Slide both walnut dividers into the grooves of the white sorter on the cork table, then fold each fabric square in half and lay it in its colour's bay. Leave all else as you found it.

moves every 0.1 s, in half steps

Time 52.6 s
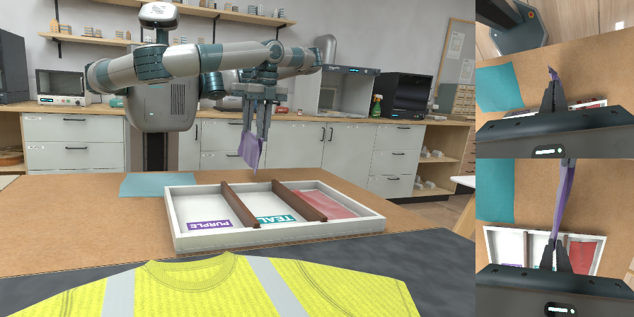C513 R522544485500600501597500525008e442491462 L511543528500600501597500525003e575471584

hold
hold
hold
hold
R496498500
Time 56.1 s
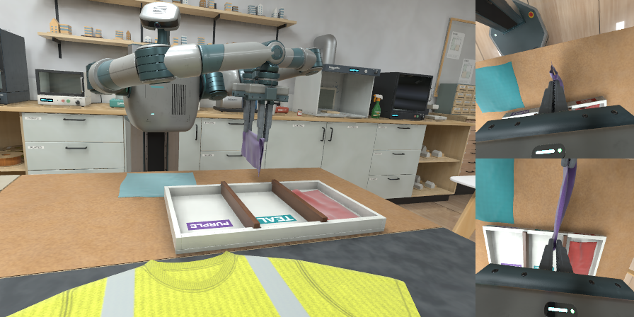C513 R523544486499600500597501525008e443491462 L512543529500600501597500525003e575471585

R487496459502500492500 L487498466502500492500
R478498424505498484500 L476498433503498485500
R472498395507498476500 L468498406507498478500
R466498376507498471500 L463498388507498476500
R464496368507498471500 L461498380508498473500
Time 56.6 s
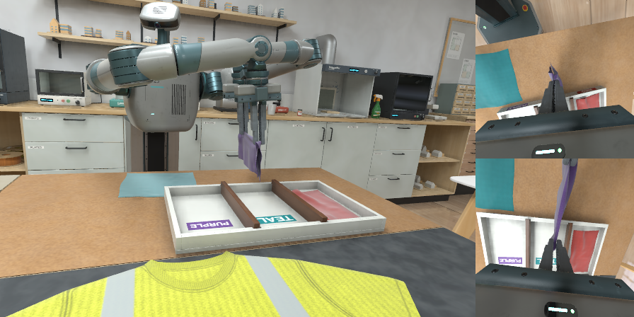C513 R518544468513599505596486526008e430494452 L507543512512599505596487526003e567465563

R466496367507498471500 L462498382507498474500e405470351
R467496366506498469500 L462498382506498472500
R466494364506498469500 L462496382506498472500
R464494360506498469500 L460496381506498472500
R464492360505498470500 L461496383508498473500
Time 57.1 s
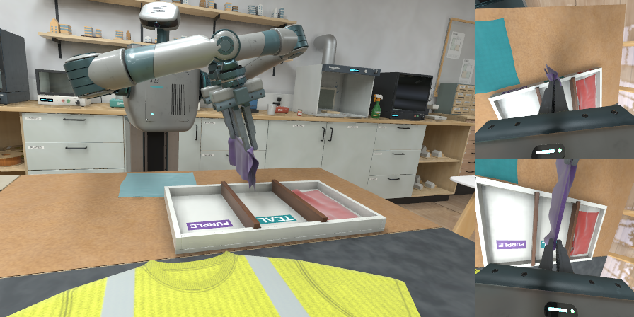C513 R511543441533594512590465527008e409501441 L500543485531595509591467526003e545460534

R464496360505500470500 L461498385508498473500
R466502367504500469500 L461496385508496473500
R468514376505500470500 L463500388508498473500
R476544408502502474500 L466516402507498476500e374534415
R486576444501502481500 L473540424506498477500
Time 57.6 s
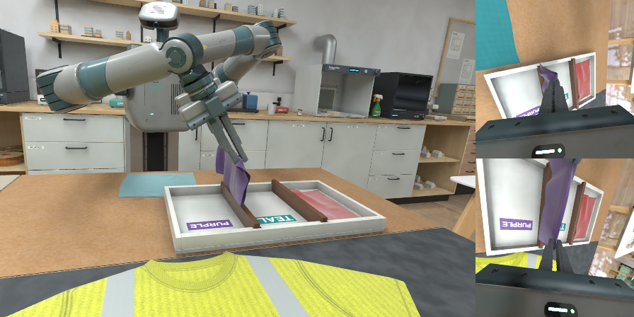C513 R505547417551584518580446525008e395510437 L492544461548586516582449526003e518463512

R482594471500502487500 L484568457506498481500
R474592485502500490500 L490586481503500485500
R457578487 L482588491502500490500
R442566485501500497500 L466578491
R436558482 L450564486e445552468
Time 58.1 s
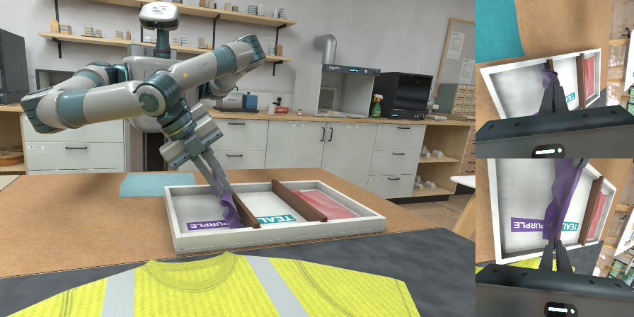C513 R497565412556581518577441525008e385523437 L487561455555581518577442525003e505476503

R433556481 L440556484499502498500
R437556484 L437554484
R440556484 L440554484
R447552485 L442556485
R458542488500500500515 L444554484
